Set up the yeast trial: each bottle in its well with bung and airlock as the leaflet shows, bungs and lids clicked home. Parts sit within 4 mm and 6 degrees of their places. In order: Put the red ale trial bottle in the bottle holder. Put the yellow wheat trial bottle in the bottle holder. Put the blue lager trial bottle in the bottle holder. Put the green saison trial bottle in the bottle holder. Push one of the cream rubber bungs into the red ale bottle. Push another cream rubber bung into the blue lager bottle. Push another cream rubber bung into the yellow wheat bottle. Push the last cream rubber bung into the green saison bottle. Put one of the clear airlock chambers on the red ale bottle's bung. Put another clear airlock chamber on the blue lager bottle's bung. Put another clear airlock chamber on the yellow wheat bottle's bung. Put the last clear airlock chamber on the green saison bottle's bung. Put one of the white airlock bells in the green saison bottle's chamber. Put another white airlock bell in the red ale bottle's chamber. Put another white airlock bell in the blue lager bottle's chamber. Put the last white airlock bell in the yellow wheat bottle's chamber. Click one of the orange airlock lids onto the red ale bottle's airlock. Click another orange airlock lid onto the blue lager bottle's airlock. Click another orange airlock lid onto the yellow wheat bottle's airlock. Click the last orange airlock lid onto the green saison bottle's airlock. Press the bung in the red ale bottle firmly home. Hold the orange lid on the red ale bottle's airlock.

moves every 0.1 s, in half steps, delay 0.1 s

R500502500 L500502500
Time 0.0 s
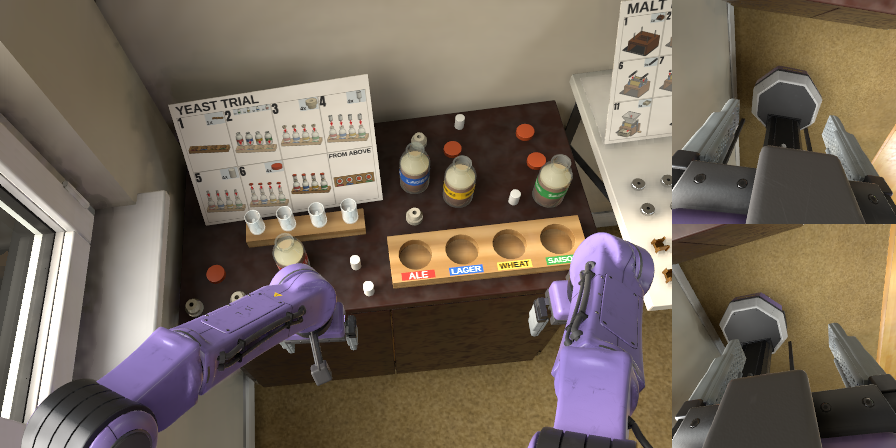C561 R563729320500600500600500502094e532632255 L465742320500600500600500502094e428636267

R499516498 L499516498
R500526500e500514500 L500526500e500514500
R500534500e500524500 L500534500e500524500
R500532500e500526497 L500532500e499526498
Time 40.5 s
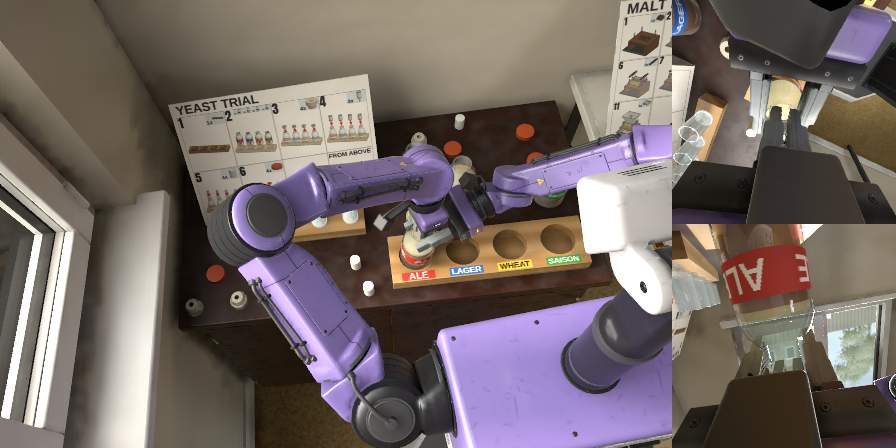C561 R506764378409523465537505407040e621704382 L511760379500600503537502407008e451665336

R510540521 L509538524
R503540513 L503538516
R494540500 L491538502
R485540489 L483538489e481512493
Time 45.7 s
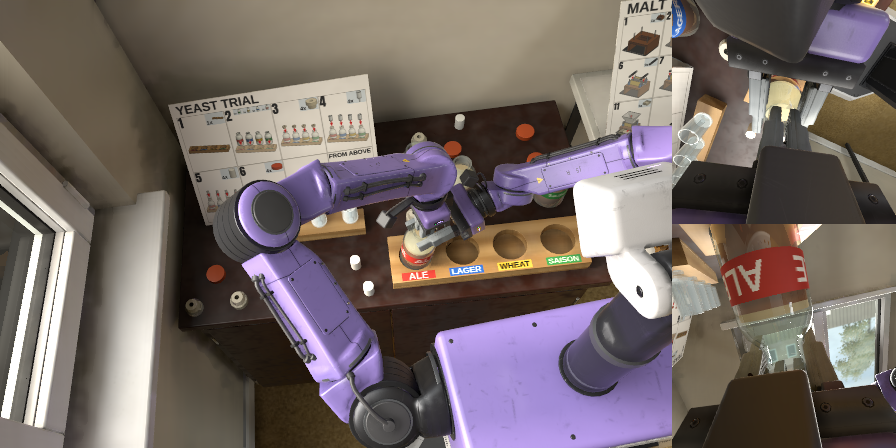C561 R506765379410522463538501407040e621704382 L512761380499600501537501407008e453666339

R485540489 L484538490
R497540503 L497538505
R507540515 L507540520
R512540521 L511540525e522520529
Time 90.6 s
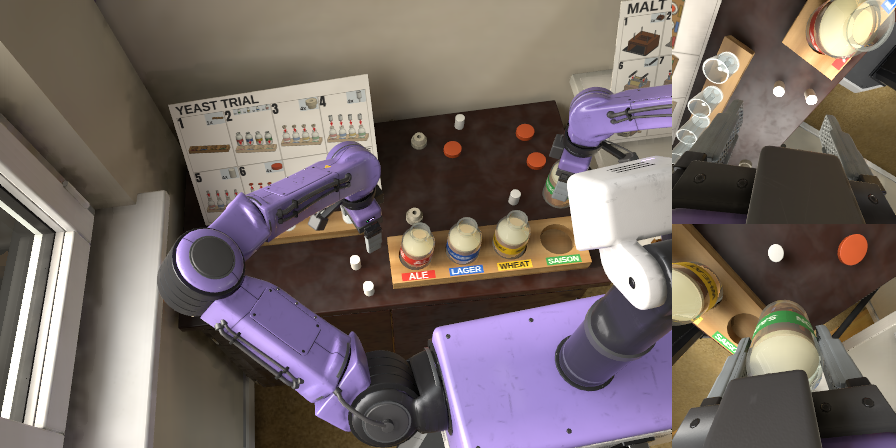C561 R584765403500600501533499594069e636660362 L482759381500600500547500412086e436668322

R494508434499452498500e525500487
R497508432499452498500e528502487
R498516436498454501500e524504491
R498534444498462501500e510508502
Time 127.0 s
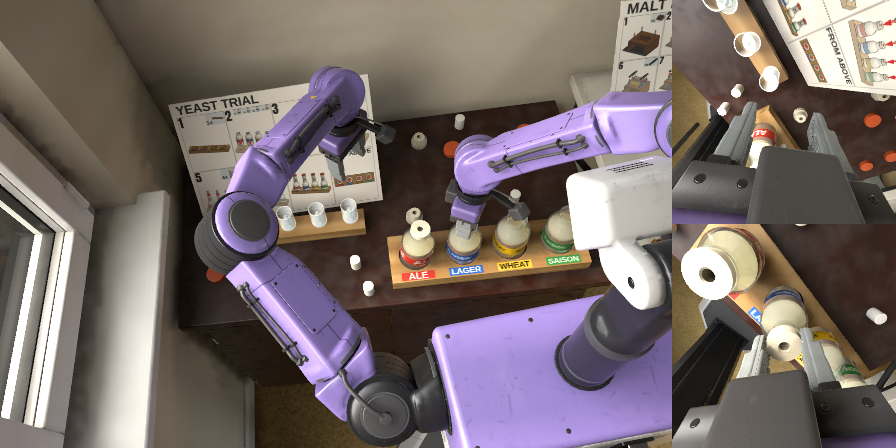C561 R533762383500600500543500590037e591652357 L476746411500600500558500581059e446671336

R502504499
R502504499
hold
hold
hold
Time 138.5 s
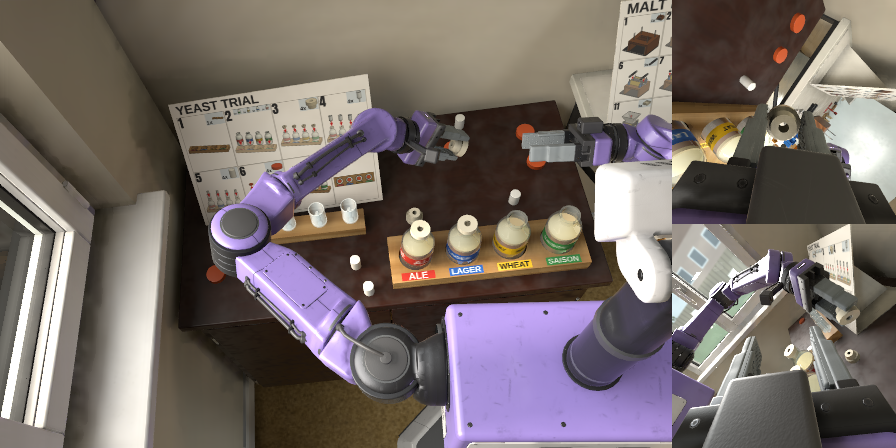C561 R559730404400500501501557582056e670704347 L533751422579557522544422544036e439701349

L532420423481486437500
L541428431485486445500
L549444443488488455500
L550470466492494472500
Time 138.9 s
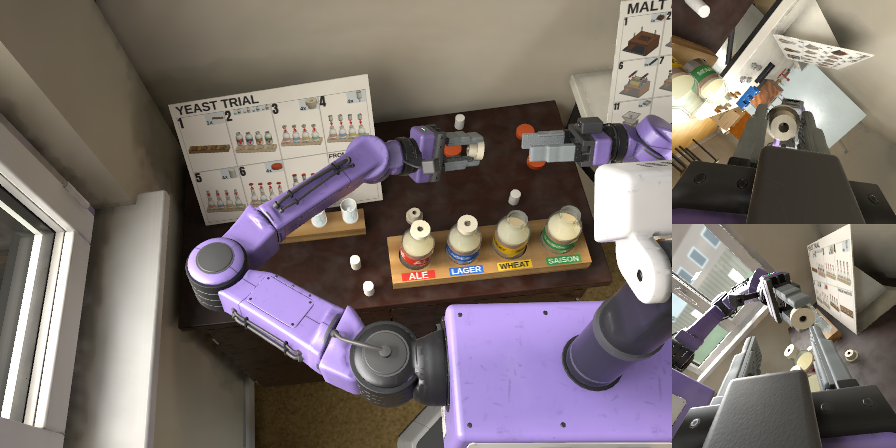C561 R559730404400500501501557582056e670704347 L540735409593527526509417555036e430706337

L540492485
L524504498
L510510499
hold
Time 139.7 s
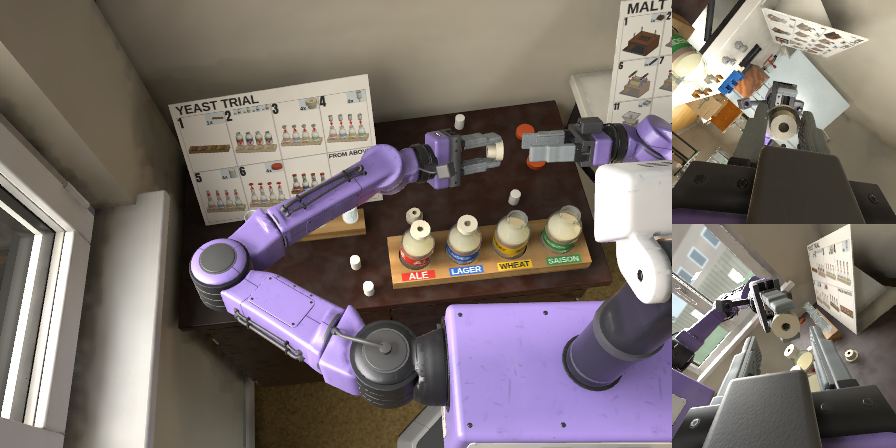C561 R559730404400500501501557582056e670704347 L547732406594520527501418557036e431708338

R464514501
R450514500500500503500
R448514500
R456512500
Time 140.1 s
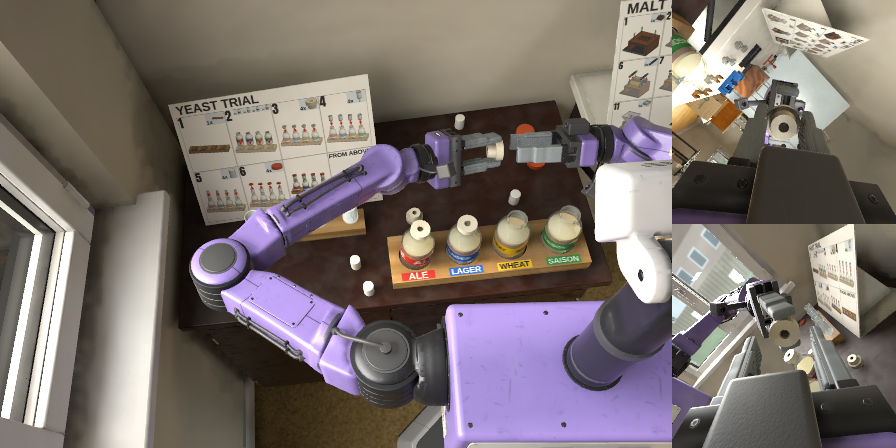C561 R551730405400499501500557582056e666706352 L546732406594520527501418557036e431708338

R467510501
R477510501
R486508499
hold
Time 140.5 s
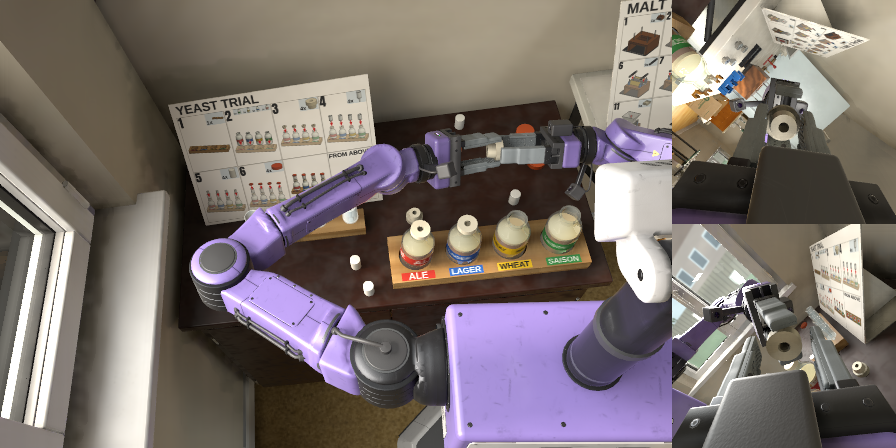C561 R546731405400499501500557582056e663706354 L547732406594520527501418557036e431708338

hold
hold
R502510499502500499460
R500510500500500500460
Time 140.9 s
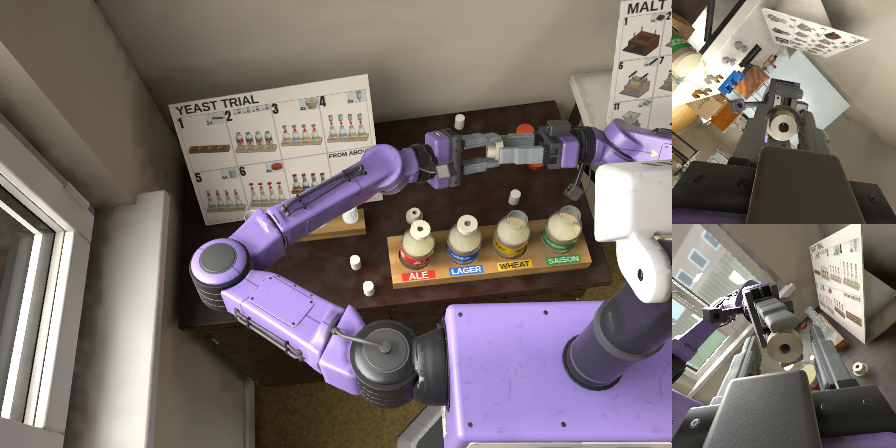C561 R546730405400499501501557582037e663706354 L547732406594520527501418557036e431708338

R500510500500500500463
hold
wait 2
L500510500500500500522
hold
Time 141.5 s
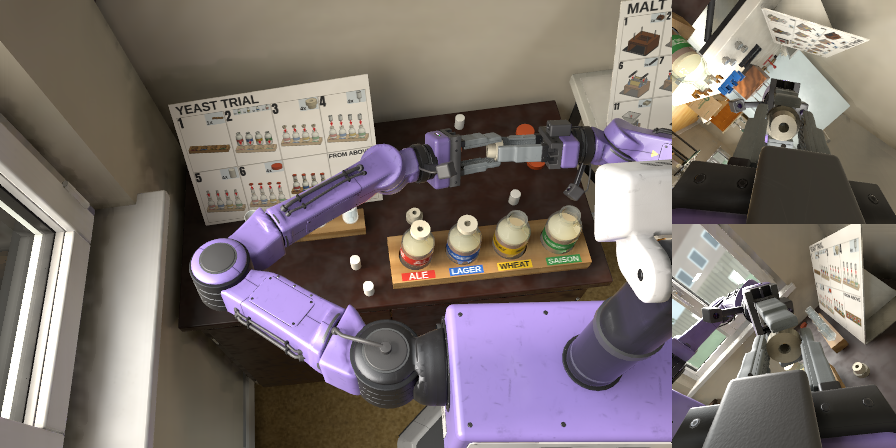C561 R546730405400499501501557582037e663706354 L547732406594520527501418557037e431708338

hold
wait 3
R513510500 L487510500e493508488
R524512498502498496500 L470510499
R533516493505496481500 L445512499503502503500
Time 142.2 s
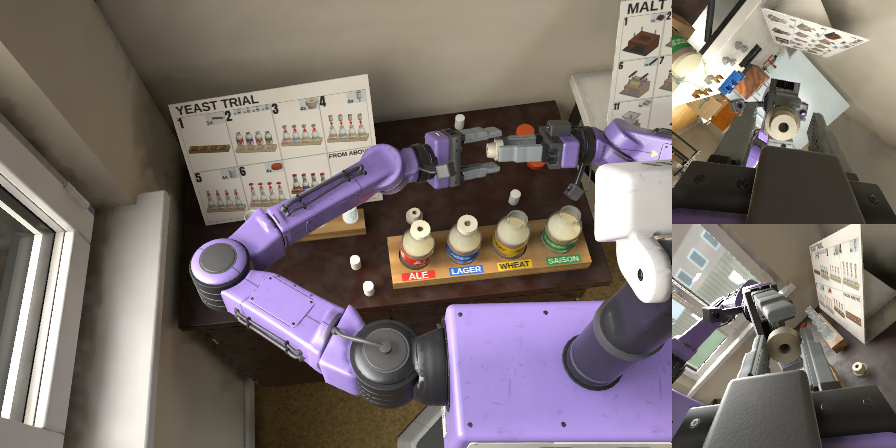C561 R547731405400499501501557582037e664706353 L545732406594520527501418557058e430709336

R531522487508492462500 L425512498505508506500
R524530479510488447500 L425524498514522517500
R519536473513486437500 L436538496522536529500
R512540471513484434500 L456554498527546538500
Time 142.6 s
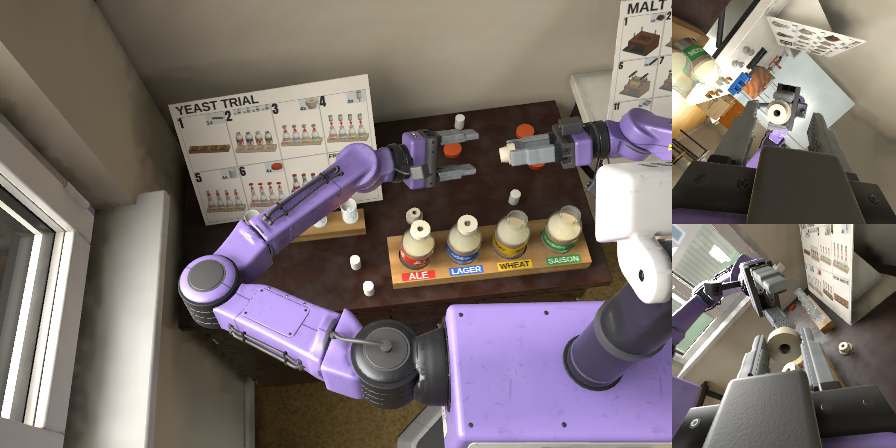C561 R552733403402518498508553584037e666696352 L534733405595523523508416554058e427708331

R508540472513484434500 L469562497529548541500
R505540472513484434500 L476566497529548541500
R505536472514486433500 L479566497529548541500
R505534472516486432500 L477564498529548541500e526496541
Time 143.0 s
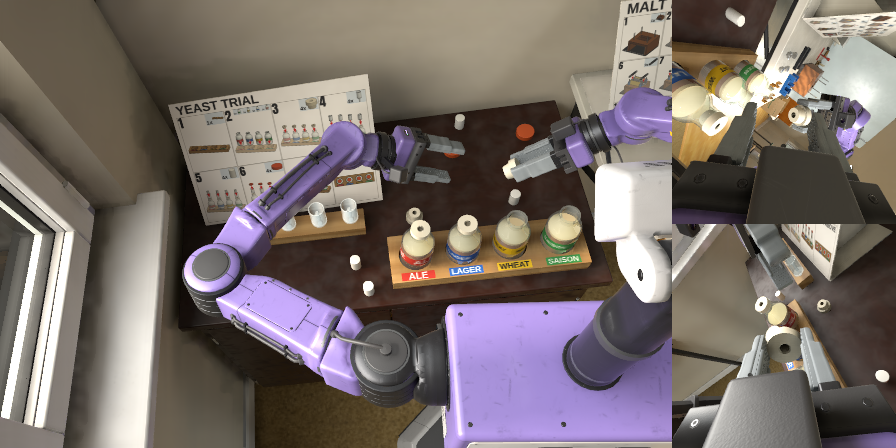C561 R554739397421560491519538590037e653670351 L527743405589546499545415527058e431706338

R508534472514486433500 L477564498529548541500
R508534472514486433500 L476562499529546541500
R509534474513486434500 L477562501529546541500
R511530473514486433500 L476560502529546541500
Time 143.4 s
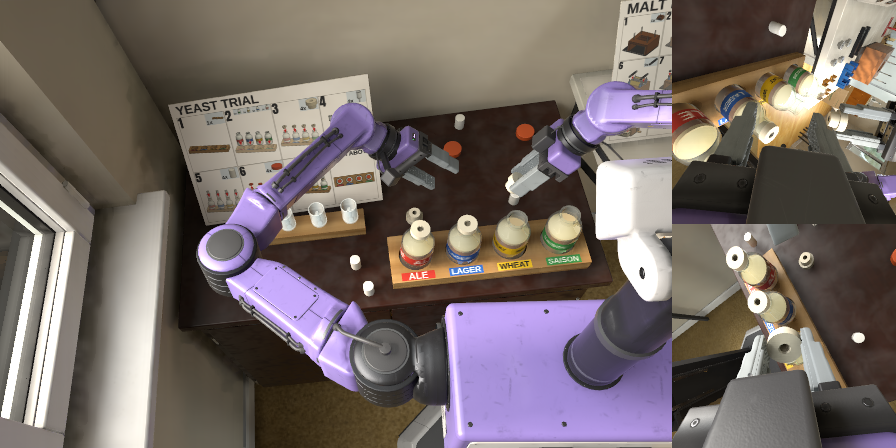C561 R555743392453588493524520595037e631650347 L522753404571569485569427494058e436705345

R510530471514486436500e366456456 L476560502529546541500
R508536472512488443500 L474560503530546542500
R505544475510490455500 L475560505529546541500
R504546486505494472500 L475558508529548541500
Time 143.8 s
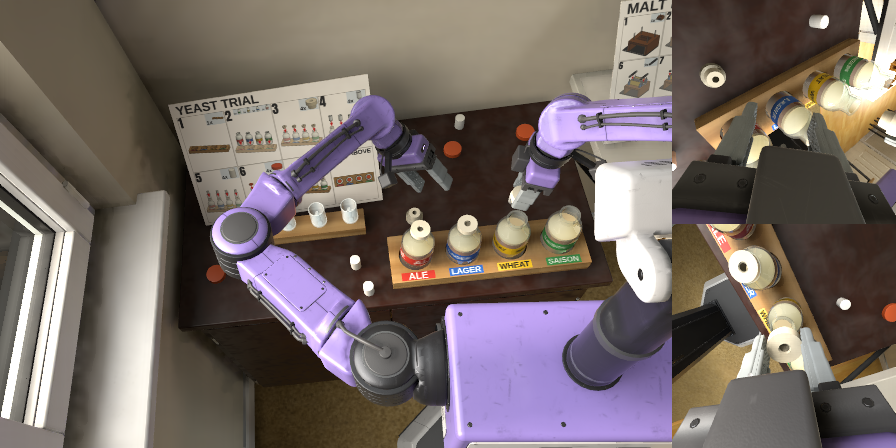C561 R557748387491600498520504598037e609644340 L518762405546587482578451460058e441704351

R502546493 L474560509529548541500
R502532499 L474562509531546540500
L474564509529544538500
L475568508527540535500e516512516
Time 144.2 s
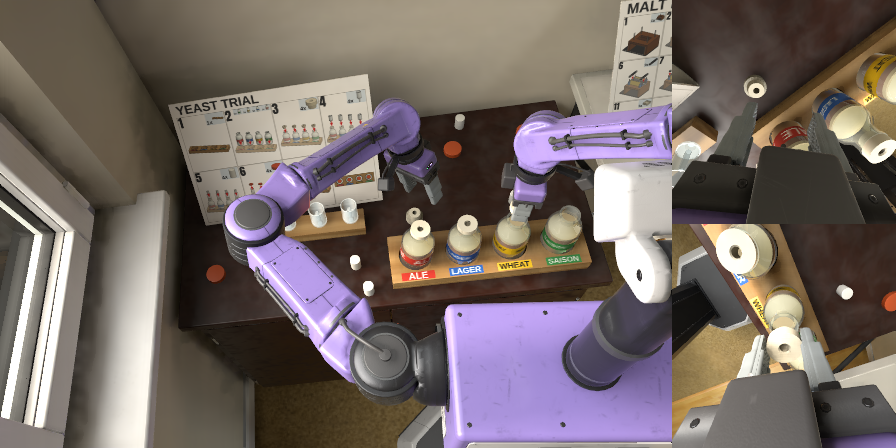C561 R557753386500600500519500598037e604645341 L513771406521597488571477434058e444703354

Re502500499 L480568507522532529500e513520512
L487564503513520518500
L494552502
L498534501
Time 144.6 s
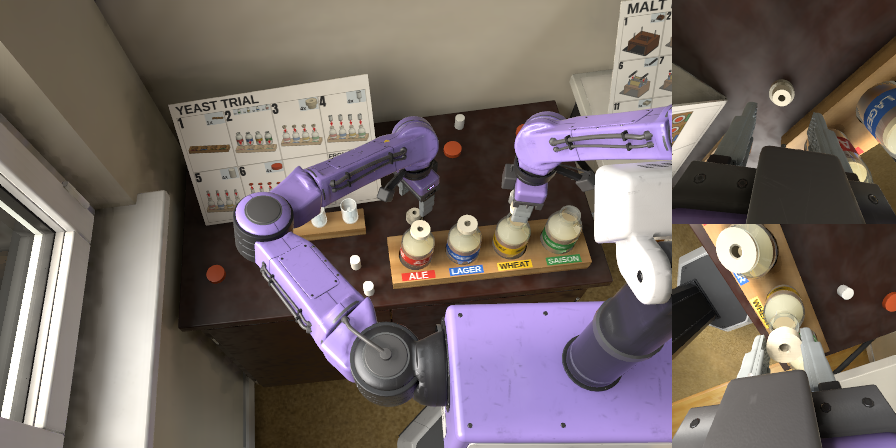C561 R557753385499600500519500598037e604645341 L509781408501600500557499418058e447705356

hold
R500510500
hold
hold
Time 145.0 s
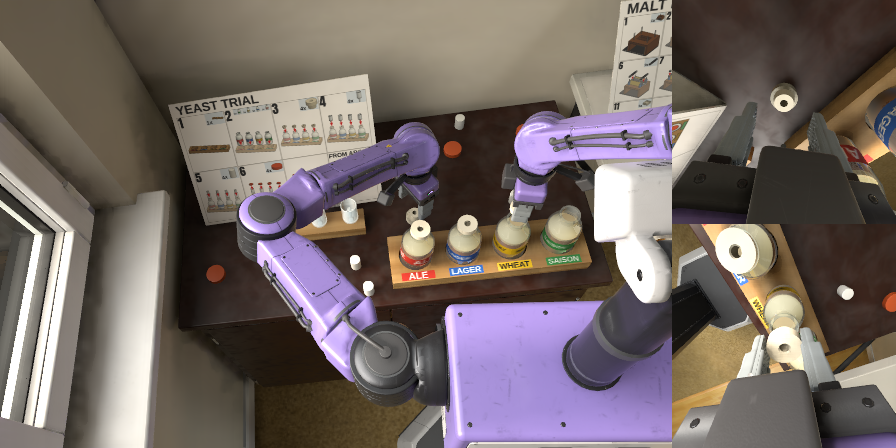C561 R557753385499600500519500598037e604646341 L509784408500600500556500417058e447706357

R502522499 L500510500
R502534499
R503542497
R502542499
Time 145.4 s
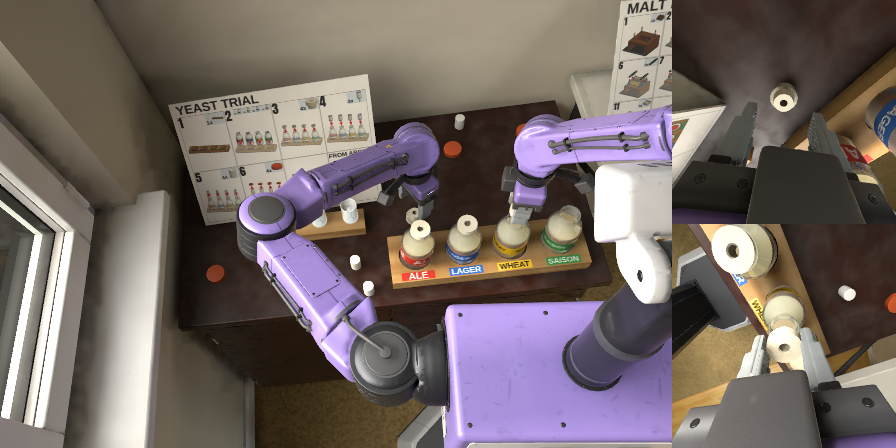C561 R558757385499600500519500598037e603647342 L509784408500600500557500418058e447706357

R502540499
R500538500
R500536500
R500534500
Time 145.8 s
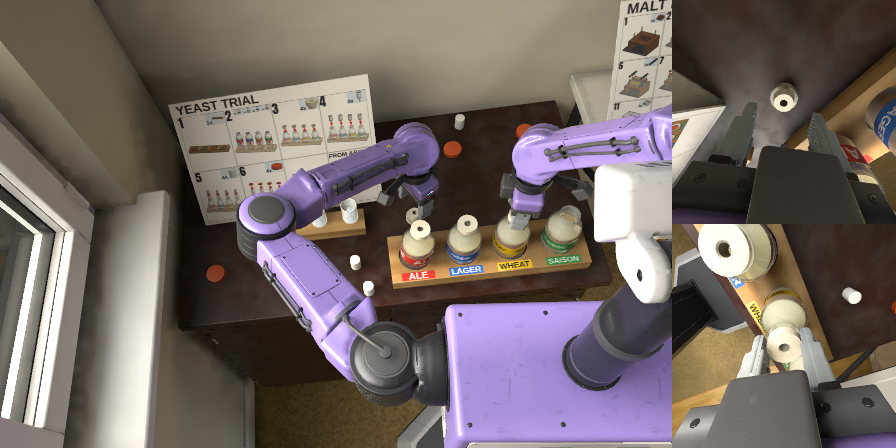C561 R558761385499600500519501598037e602649344 L509784408500600500557500418058e447706357

hold
R502524499
hold
hold
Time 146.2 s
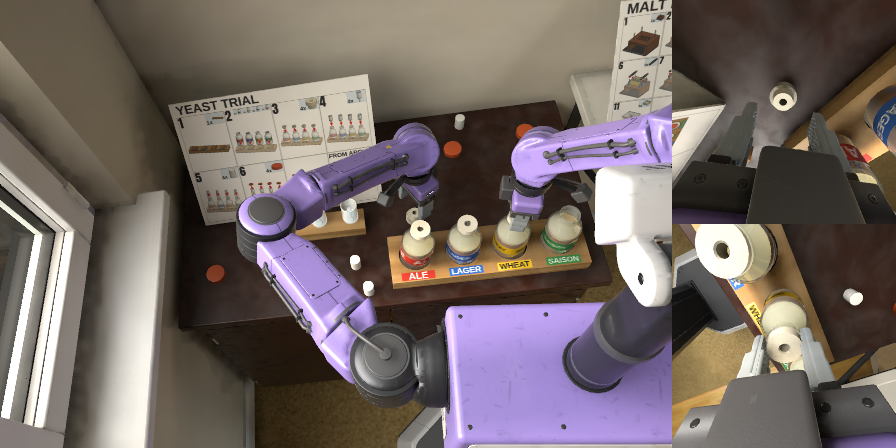C561 R557762385499600500519500598037e601649345 L509784407500600500557500418058e447706357

hold
R500518500
R500514500
R500508500
R500504500
R500502500
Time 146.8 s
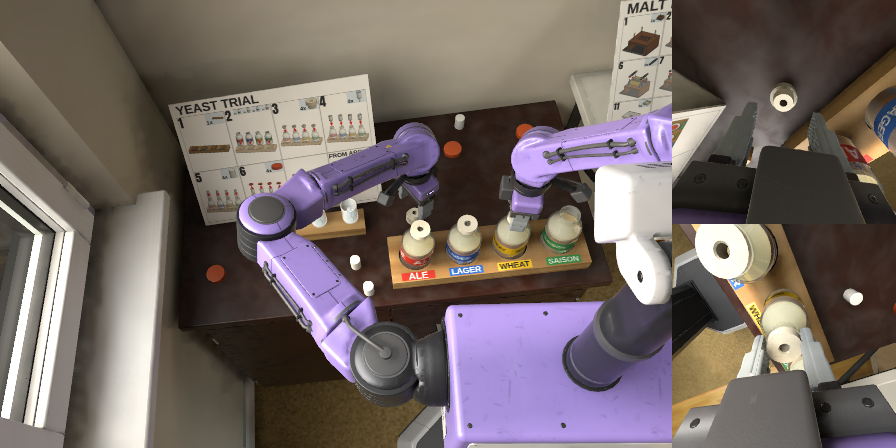C561 R557762385499600500519500598037e601649344 L509784408500600500557500418058e447706357

hold
hold
R500506500
R500510500500498500518
hold
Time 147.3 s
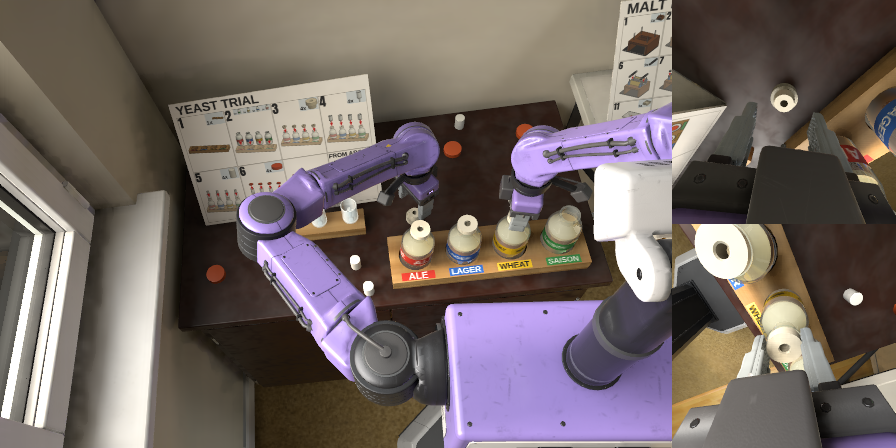C561 R557762385499600500519501598037e601649344 L509784408500600500557500418058e447706357

R500512497
hold
hold
hold
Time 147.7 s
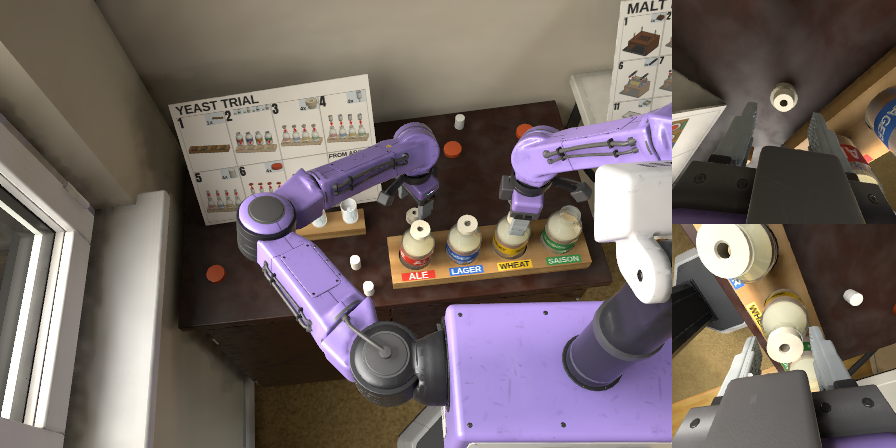C561 R557762385499600500518501598055e601649345 L509784408500600500557500418058e447706357

R500498500 L500524500
R500482500498502501500 L500540500
R502464499488512507500 L502564499
R506454498476524515505 L502578499e514536507
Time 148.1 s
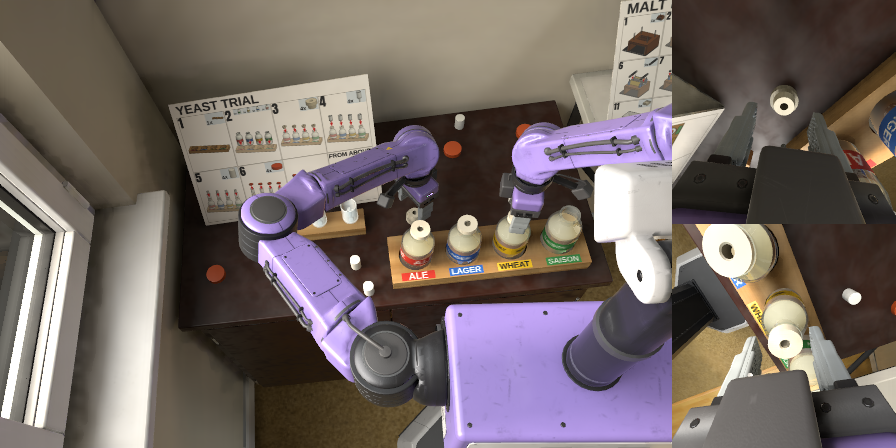C561 R557759385499600499519501598055e602648344 L509788408500600500557500418058e448707357

R516454500464536522500 L502574499
R524462503459542526500 L501558502
R532474507455544527497 L501534502
R535482510454544529500 L500520500500500500460
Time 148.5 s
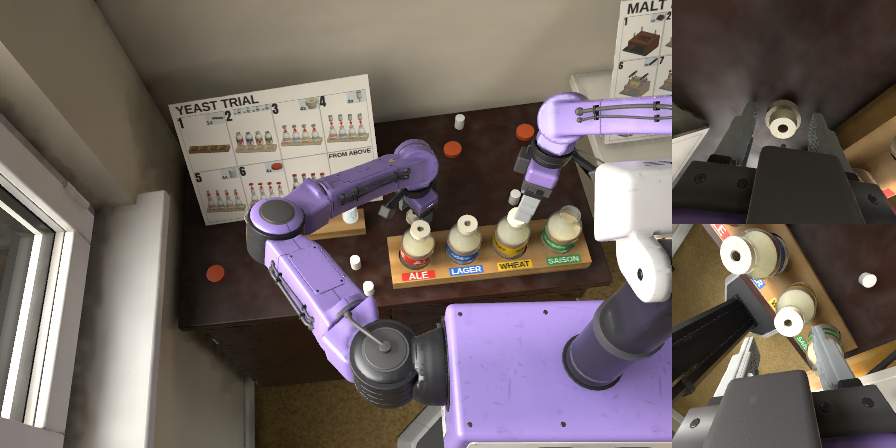C561 R561749385479595477541530586057e619650348 L509799408500600500556500417058e450713358

R537488513454544529500 L500510500500500500460
R537490513455544530500 L500510500500500500463
R536492514455544530500
R537490516455546530500
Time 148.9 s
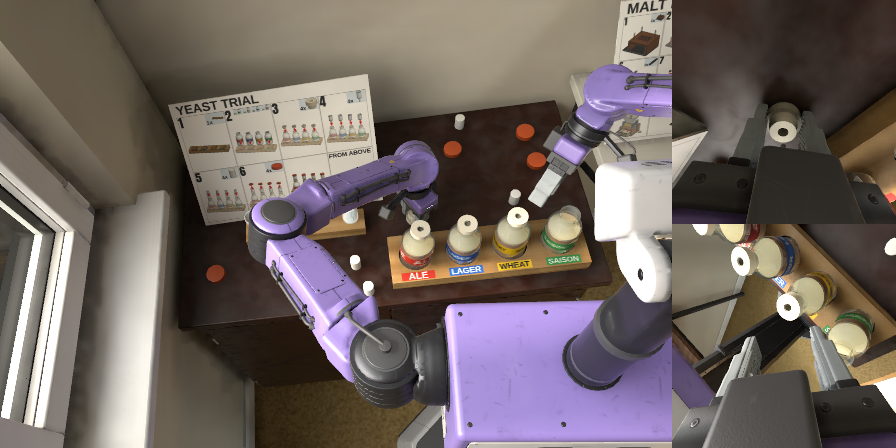C561 R568744388453579461553561559057e635658352 L509799408500600500556500417036e450713358

R535490517454544529500
R535490517454544529500
R534490519454544529500
R536488522456546529500 L500506500
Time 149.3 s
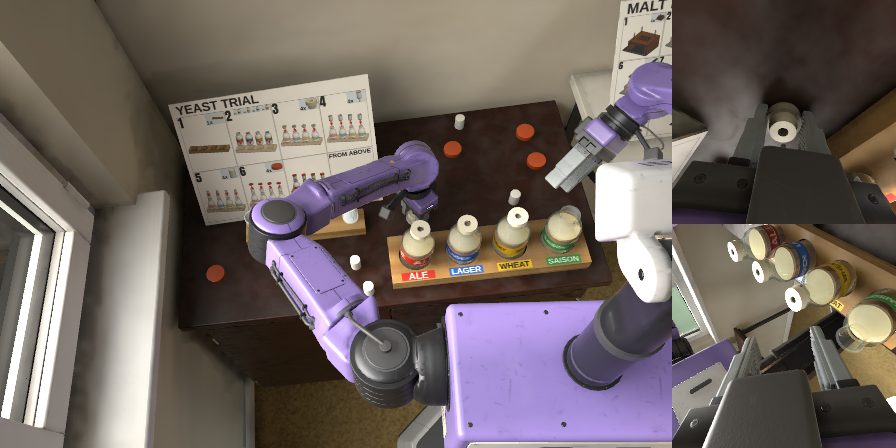C561 R573741391431559457553581527057e646665353 L509799408500600500556500417036e450713358

R538488523456544529500 L500496500
R541488523456544529500 L500484500
R541488523455544530500 L499478498
R543488526455544530500 L499478498
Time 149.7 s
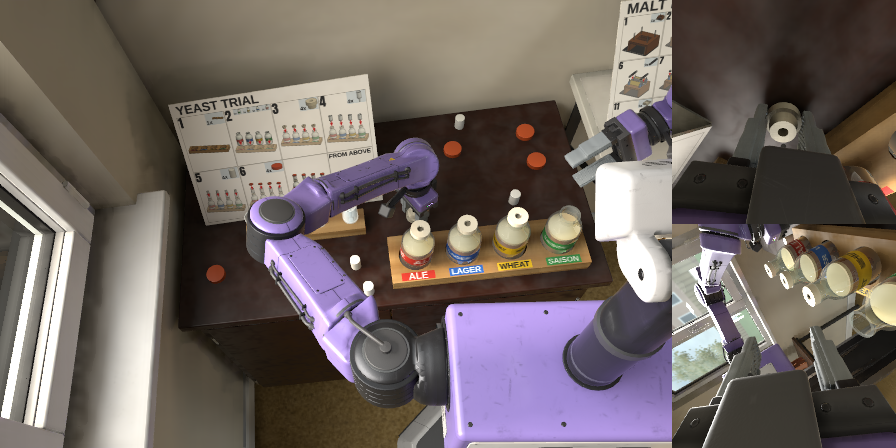C561 R581737395412533467539591488057e658673350 L509796408500600500557500418036e449712358

R546488530455544530500 L500488500
R547488531456544529500 L502500499
R543488532459540526500
R531490531466534521500
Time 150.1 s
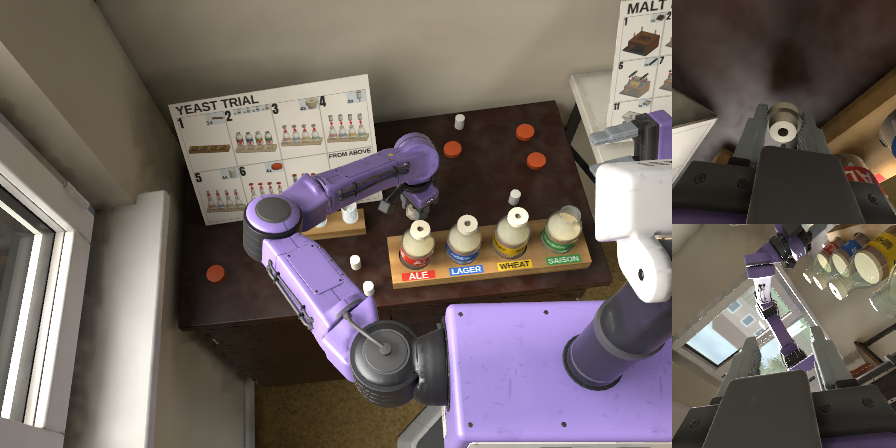C561 R589733401401509488513588455057e668680344 L509793408500600500556500417036e449710358

R505496522478522514500
R482504510
R477508504 L498510501
hold
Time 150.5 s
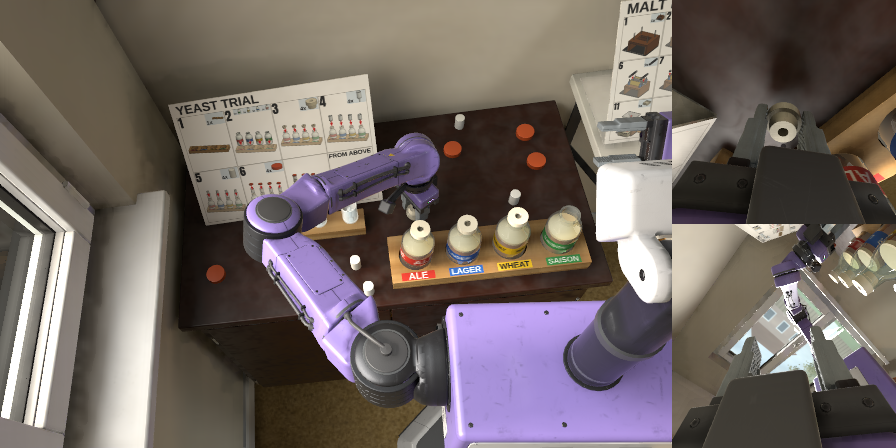C561 R590731404400500500500582442057e672683341 L509792408500600500557500417036e449710358

hold
hold
hold
hold
